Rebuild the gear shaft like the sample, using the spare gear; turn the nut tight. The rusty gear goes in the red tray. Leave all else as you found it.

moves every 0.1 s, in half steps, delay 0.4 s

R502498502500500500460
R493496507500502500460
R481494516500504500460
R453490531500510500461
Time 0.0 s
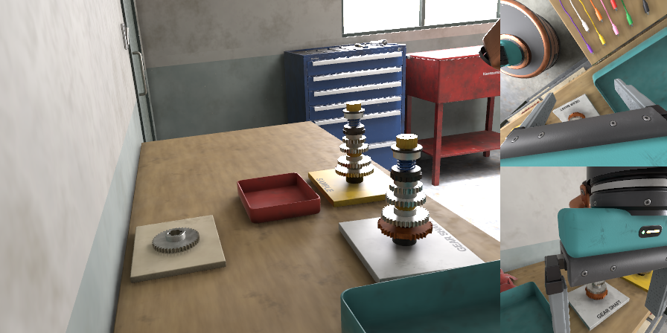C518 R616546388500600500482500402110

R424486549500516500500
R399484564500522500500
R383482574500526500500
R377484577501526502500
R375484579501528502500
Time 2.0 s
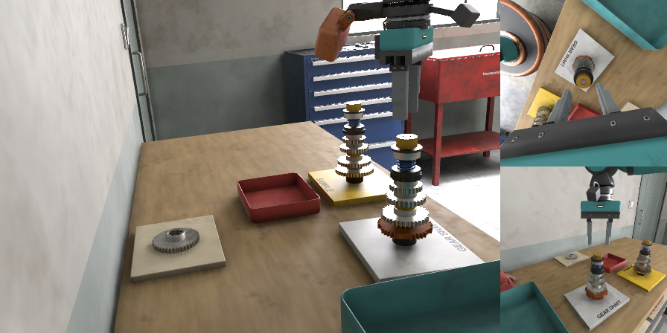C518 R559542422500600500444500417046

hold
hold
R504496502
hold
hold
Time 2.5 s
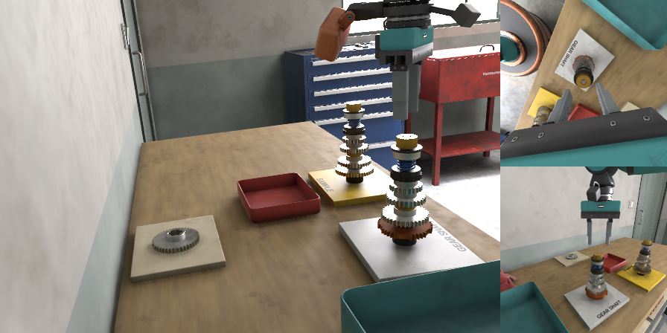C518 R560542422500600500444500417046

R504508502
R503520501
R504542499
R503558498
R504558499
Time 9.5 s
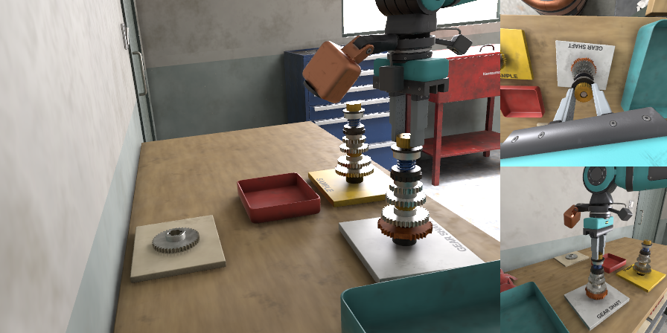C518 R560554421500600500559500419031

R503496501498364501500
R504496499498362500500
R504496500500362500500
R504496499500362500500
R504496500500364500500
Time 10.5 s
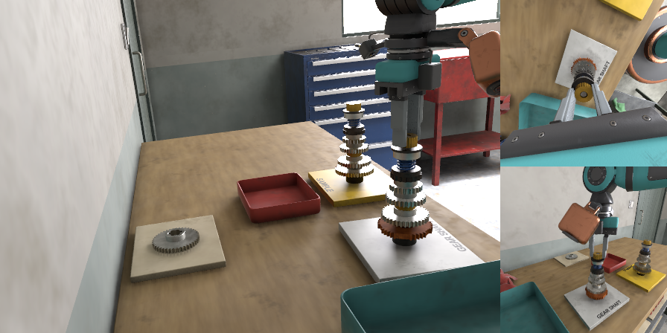C518 R560554421500600500559500581031

R506498502500410500510
R506498501500494498507
R506496502501578498500
R501496502500628500500
R502498502500648500500
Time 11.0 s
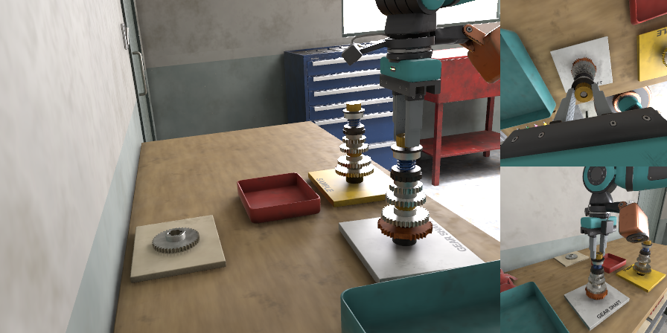C518 R560554421500600500473500596037

R502498502498652500500
R502498501498652500500
R501498502498652501500
R501496502500652500500
R502496501500652500500
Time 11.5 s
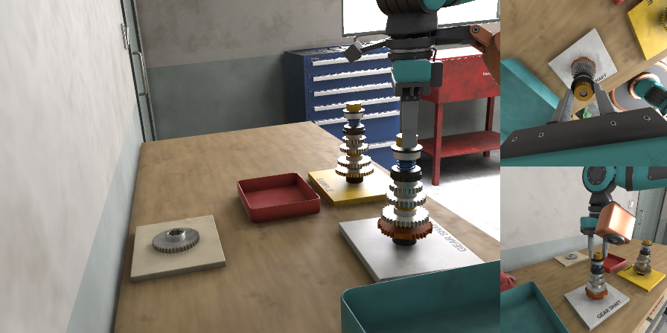C518 R560554421500600500543500590038

R504496502500652500500
R504498501499652502500
R504498502500652502500
R502498502500652502500
R503496501500650500500
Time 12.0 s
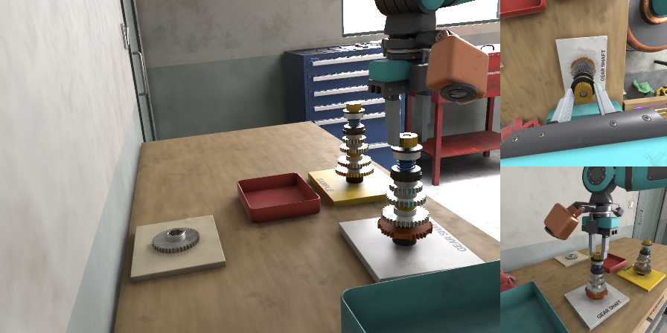C518 R560553421501600500600499508038

R503496501500650500500
R503496500500652500500
R502498501500652500500
R502498501502652501500
R502498502502652500500
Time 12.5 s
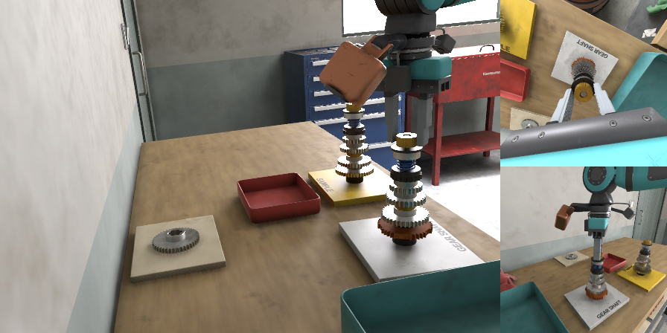C518 R560553421501600500557499418038

R502496502502652500500
R502496502500652500500
R503496501500652500500
R504498502500652500500
R503498503500626500500
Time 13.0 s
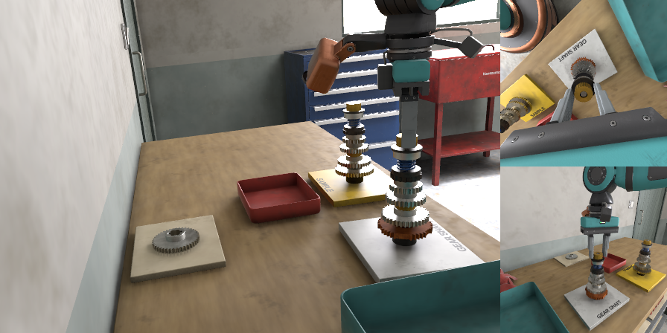C518 R560554421500600500458500409038

R503498502500582500500
hold
hold
hold
hold
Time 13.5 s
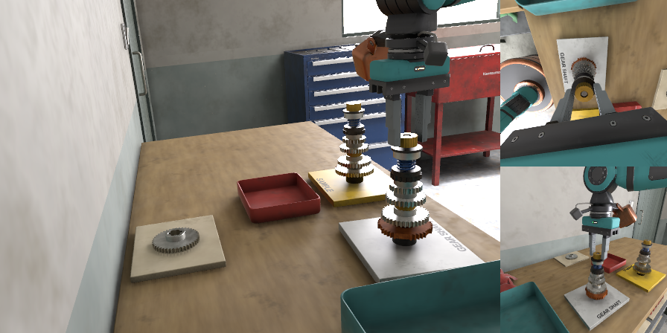C518 R560554421500600499401499483038

R502496502500454500462
R502496502500406500500
R502496502500366500500
R504496501500352500500
R503496502500348500500
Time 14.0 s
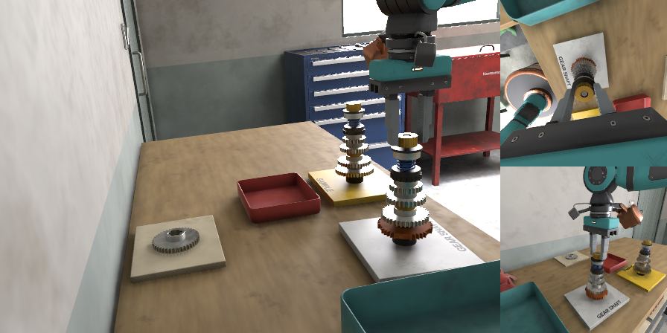C518 R560554421500600500402500483033

R504496501500348500500
R504496502500346500500
R503496501500348500500
R502498502500348500500
R502498502500348502500
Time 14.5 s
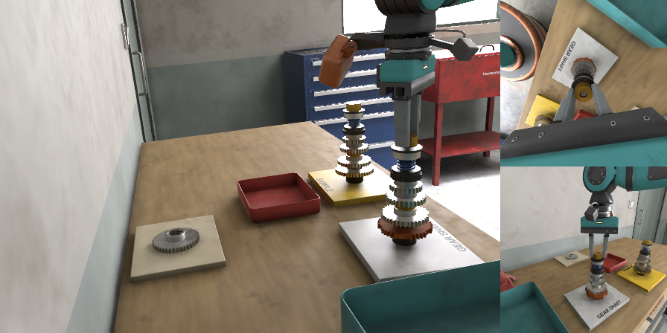C518 R560553421500600500458500409031

R504498501500348502500
R504498502499348502500
R503498502500348500500
R503498500500348500500
R503498501500348500500
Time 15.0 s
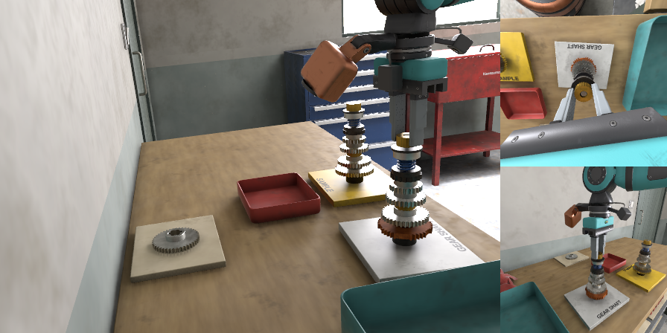C518 R560553421500600500558500418031

R503498501500348500500
R502498502500348500500
R502498500500348500500
R504498501500348500500
R502498501500348500500
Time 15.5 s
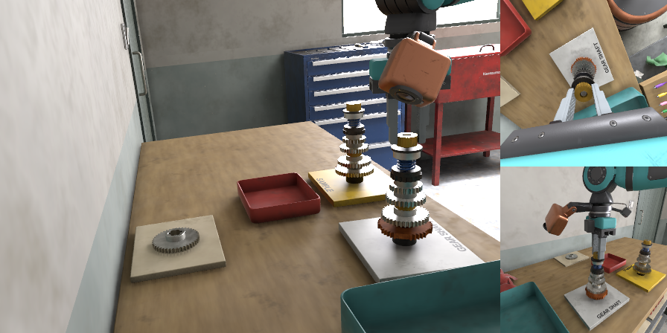C518 R560553421500600500598500519031

R503498500500348500500
R503498500500348500500
R503498501500348500500
R502498502500364500510
R502498502500440500507
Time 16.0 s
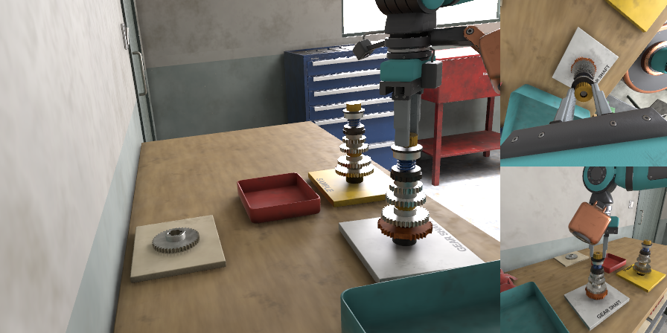C518 R560553421500600500542500591031

R502498500500532500500
R504496501500606500500
R504496501500640500500
R502496502500650500500
R502498502500652500500
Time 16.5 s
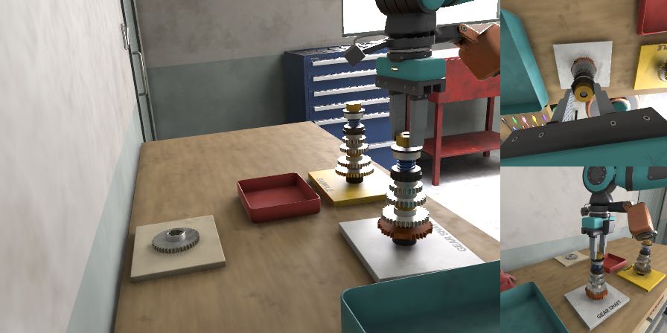C518 R560553421500600500476500597038

R501498502498652501500
R503498501498652501500
R503496503499652501500
R503496502500652500500
R503496503500652500500
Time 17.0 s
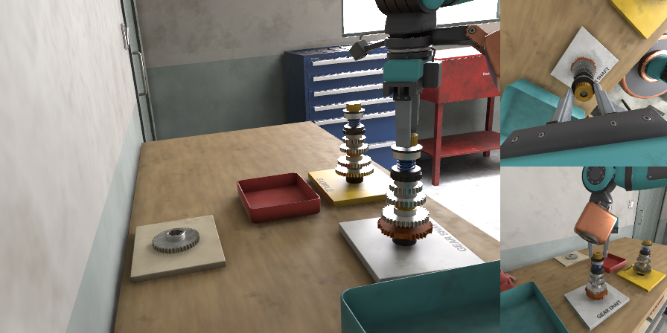C518 R560553421500600501568499573038

R502498502500652500500
R502498502500652502500
R502498501500652502500
R503498501501652502500
R503496500500652500500
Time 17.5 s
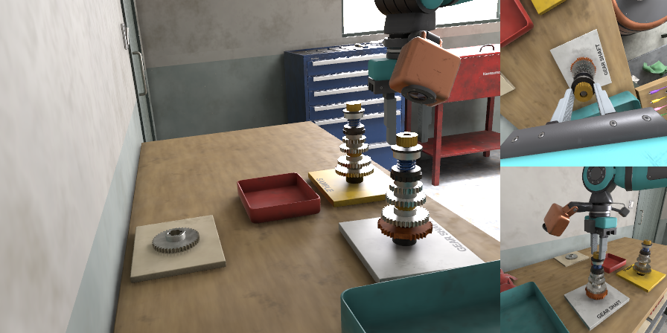C518 R560553421501600500597499477038

R503496500500652500500
R502496501500652500500
R504498501502652501500
R502498502502652500500
R502498502502650500500
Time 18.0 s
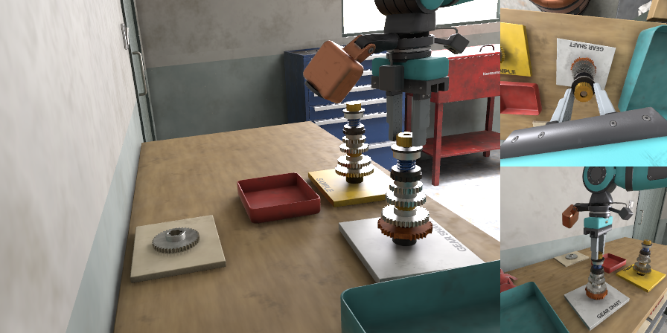C518 R560553421501600500519499402038

R503496501500650500500
R503496501500652500500
R504496502500644500500
R503498502500606500500
hold
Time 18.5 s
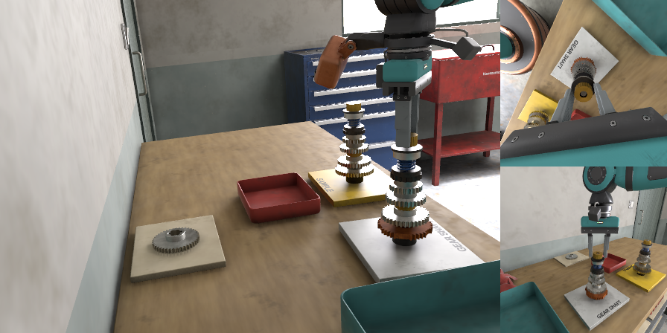C518 R560553421500600500432500427038

hold
hold
hold
R502496500500500500500
hold
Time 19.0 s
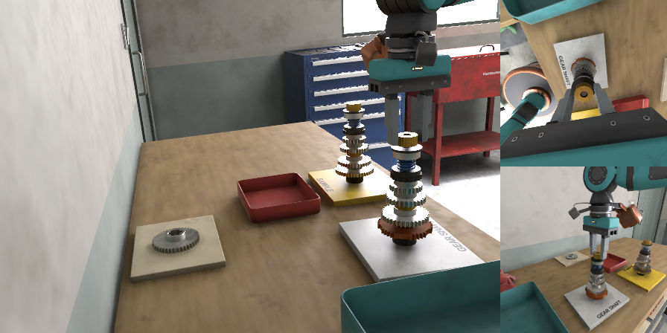C518 R560553421500600500401500485038

hold
hold
R502498502500454500462
R502498502500408500500
R502498502500366500500
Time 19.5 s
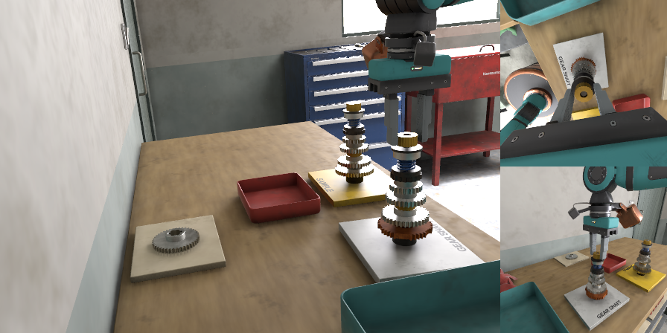C518 R560553421500600500401500485038

R504496501500352500500
R503496502500350500500
R501496501499350501500
R503496500498348501500
R503496501498348501500
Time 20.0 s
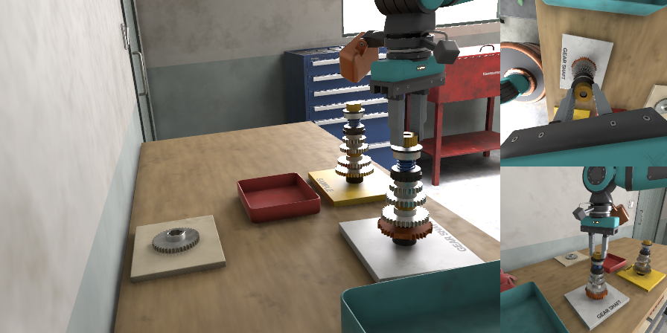C518 R560553421501600500425500434030

R502496502500348500500
R502496502498348500500
R502496500498348500500
R502496501498348499500
R502496501498348499500
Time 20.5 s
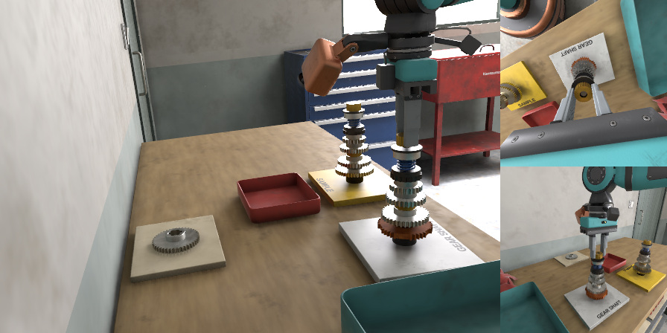C518 R560553421500600501520500402030

R503496500497348500500
R503496501497348499500
R503496501500348500500
R502496502500348500500
R502496500500348498500
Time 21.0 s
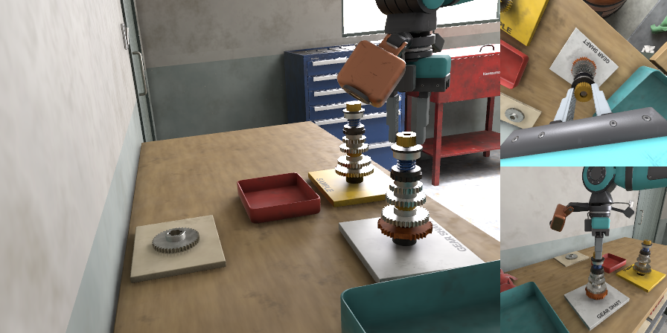C518 R560553421500600500598500478030

R502496501499348497500
R502496501500348500500
R502496501500348500500
R503496500500348500500
R503496501500350500500
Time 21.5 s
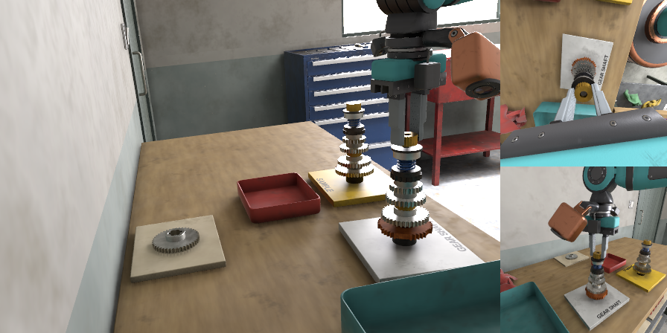C518 R560553421500600500575500566030

R502496502500364500510
R502496502500442500508
R502498502500532498500
R504498501501606498500
R504498501500640500500
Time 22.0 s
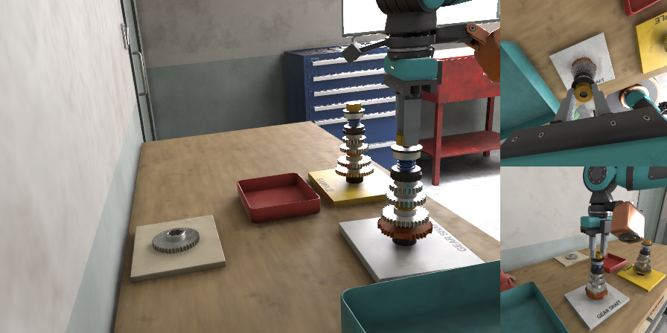C518 R560553421500600500482500598040

R504498500500650500500
R502496502500652500500
R501496502500652500500
R501496502500652500500
R503498503500652500500
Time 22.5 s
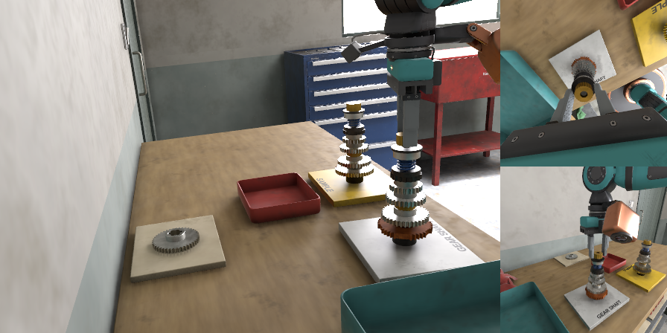C518 R560553421500600500533500594038

R503498502499652502500
R504498502499652502500
R502498500500652502500
R502496502500652500500
R502498501500652500500
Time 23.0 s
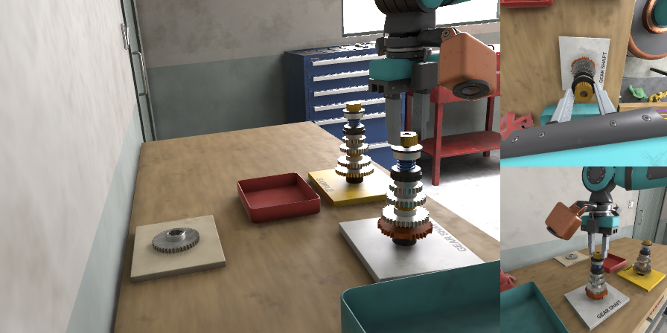C518 R560553421501600500600499508038

R504496503500652500500
R503498500501652502500
R502496501502652501500
R502498501502652501500
R502496501500650500500
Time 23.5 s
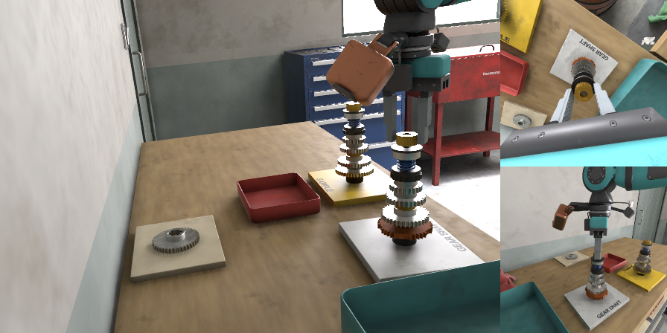C518 R560553421501600500557499418038

R504498502500650500500
R502496502500650500500
R503498501502652499500
R503496501502652499500
R503498500501644499500
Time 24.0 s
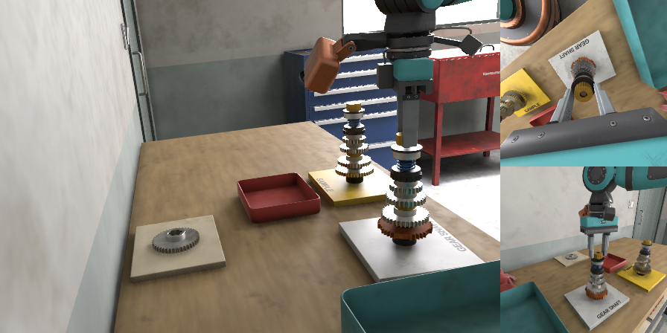C518 R560553421500600500467500405038

R503498502500606500500
R501498503500560500500
hold
R502496502
hold
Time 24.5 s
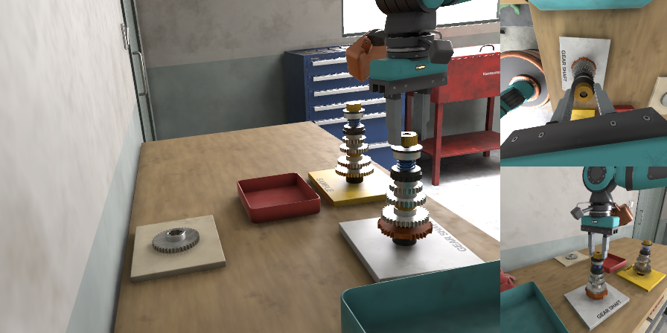C518 R560553421500600500402500480038

hold
R504496501500454500462
R502498500500408500500
R502498500500366500500
R502498501500352500500
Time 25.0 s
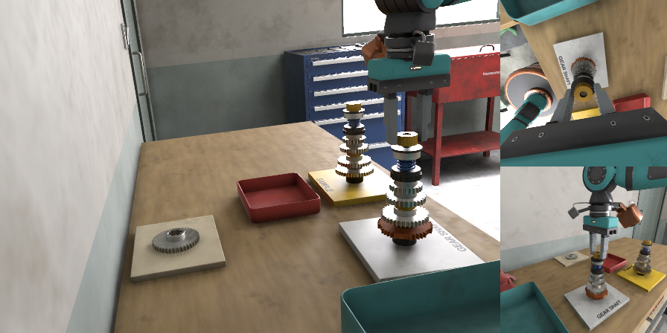C518 R560553421500600500401500486038

R502498501500348500500
R501498501499348501500
R503498500498348501500
R503498501498348501500
R502498502498348500500
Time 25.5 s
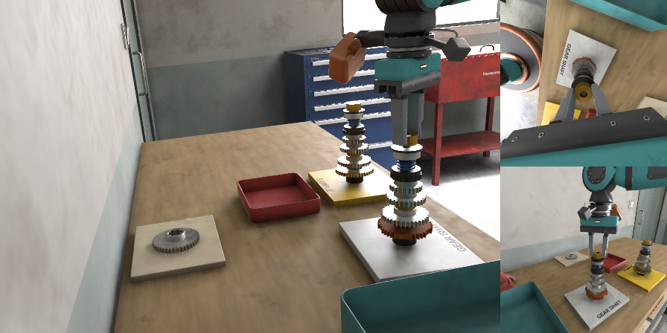C518 R560553421500600500440500420031

R502498502498348500500
R502498500500348500500
R502498501500348500500
R502498501500348500500
R503498500499348499500
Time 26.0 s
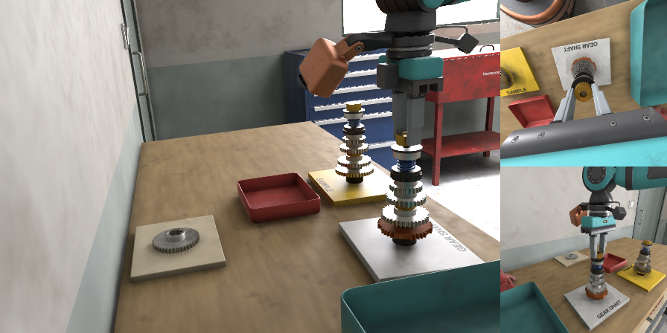C518 R560553421500600500540500408031

R503498501499348498500
R503498501499348498500
R502498502500348500500
R502498502500348500500
R502498501500348500500
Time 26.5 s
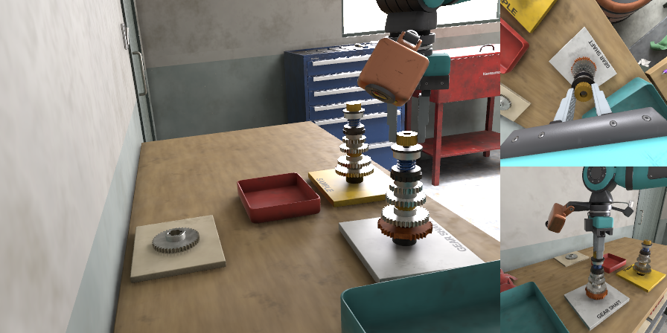C518 R560553421500600500599500488031

R502498501500350500500
R502498501500350500500
R503498500500348500500
R503498501500348500500
R502498501500362500510
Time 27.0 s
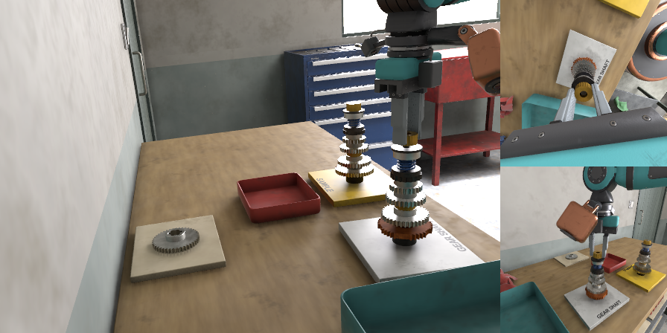C518 R560553421500600500551500586031

R502498502500440500507
R502498500500532500500
R504496501500608500500
R504496501500642500500
R502496502500650500500
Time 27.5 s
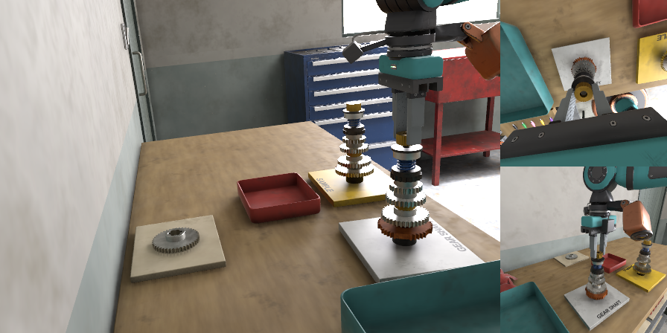C518 R560553421500600500470500595040

R502496502500652500500
R501498502500652500500
R504498502500652500500
R503498503500652500500
R503498502499652502500
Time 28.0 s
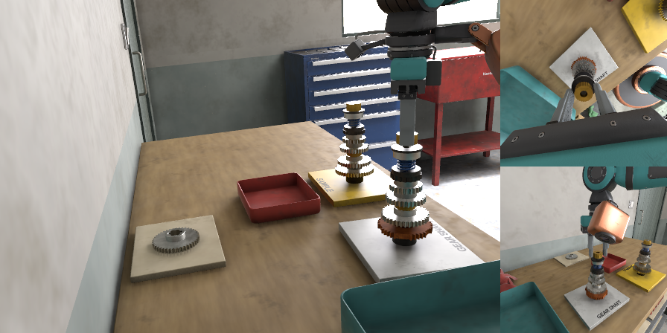C518 R560553421500600500561500579038

R502496501499652502500
R502496500500652502500
R502496502500652500500
R502498501500650500500
R504498503500650500500
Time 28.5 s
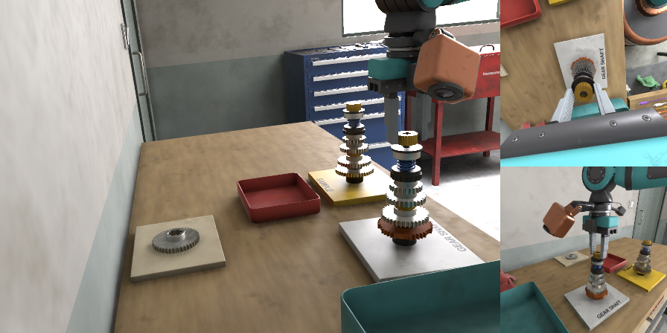C518 R560553421500600500600500498038

R504498502501650502500
R503498503502652501500
R502496501502652501500
R502496501499652502500
R502496500500652502500
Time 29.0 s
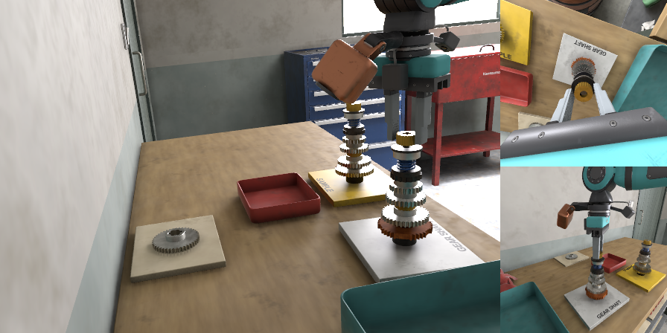C518 R560553421501600500549499413038

R502498502500652500500
R503498501502652499500
R503498501502652499500
R503496500501644499500
R503496502500606500500
